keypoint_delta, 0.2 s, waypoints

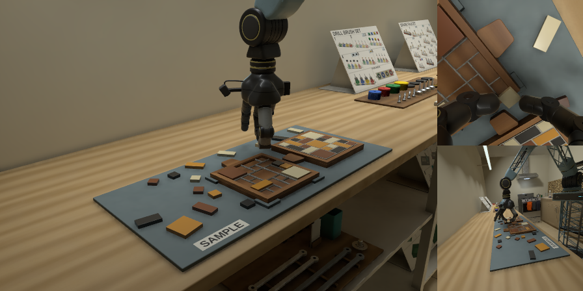R 96 318 868, -1 100 1, -4 -1 100, 23, tips 0 -25 158, 30 115 164, 0 21 160, -30 116 164. Camera 376, -1 35 94, 100 3 0

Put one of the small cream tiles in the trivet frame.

R500516484499499503505500494t500501499i500501500m500498499r500500500
